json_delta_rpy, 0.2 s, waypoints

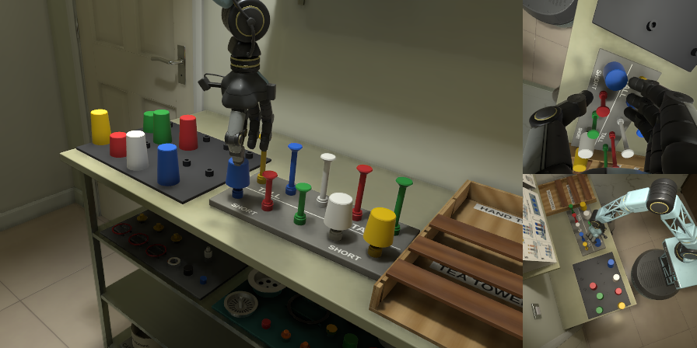R 629 -295 158, 7 1 -100, 90 44 7, 58, tips 0 -42 176, 30 39 178, 0 40 178, -30 39 178. Camera -3 -940 540, 65 61 -44, 70 -71 6

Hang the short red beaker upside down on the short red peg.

{"arm": {"position": {"x": -20.7, "y": 106.2, "z": 0.0}, "rotation": {"roll": 0.4, "pitch": 0.0, "yaw": -0.4}, "grip": 0.39, "thumb": {"thumb_x": 0.0, "thumb_y": 0.1, "thumb_z": 0.0}, "index": {"index_x": 0.0, "index_y": 0.0, "index_z": 0.4}, "middle": {"middle_x": 0.0, "middle_y": 0.1, "middle_z": -0.1}, "ring": {"ring_x": 0.0, "ring_y": -0.3, "ring_z": 0.2}}}
